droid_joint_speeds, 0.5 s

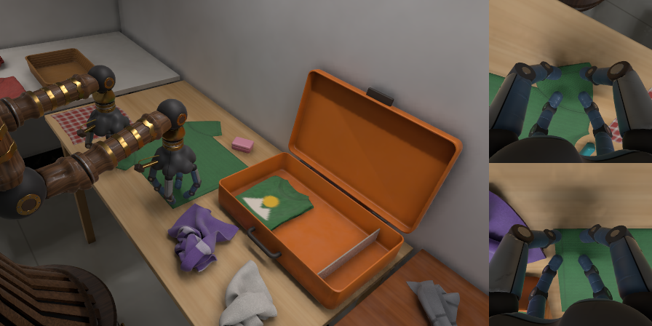R joints -7 -1 -6 98 0 -97 -33, 521 -139 35, 0 0 -100, 69 72 0, 50, tips 0 -35 179, 35 0 179, 0 35 179, -35 0 179. L joints 65 -27 -55 108 -22 -92 -35, 440 146 33, 0 0 -100, -93 36 0, 50, tips 0 35 179, 34 0 179, 0 -34 179, -34 0 179. Torso joints 535. Base. Camera 101 -931 850, 52 59 -61, 79 -61 8

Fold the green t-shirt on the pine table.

[0.00, 0.00, 0.00, -0.04, 0.00, 0.04, 0.00, 0.75, 0.000, 0.000, 0.000, 0.000, 0.000, 0.000, 0.000, 0.000, 0.000, 0.000, 0.000, 0.000, 0.05, -0.03, 0.00, -0.04, -0.02, 0.05, 0.16, 0.74, 0.000, 0.000, 0.000, 0.000, 0.000, 0.000, 0.000, 0.000, 0.000, 0.000, 0.000, 0.000, 0.000, 0.000, 0.000, 0.000]
